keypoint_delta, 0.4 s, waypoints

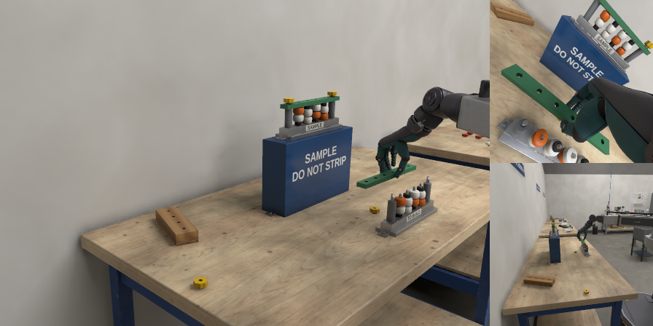R 400 376 1256, -1 100 0, -71 -1 70, 23, tips 15 27 122, 21 66 123, 4 66 123, -13 65 120, -28 61 108. Base. Camera 526, 0 27 96, 100 0 0

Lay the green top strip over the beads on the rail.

R568496515491499511513500490t499518494i500490498m501494498r501496499l500501500 B500500500
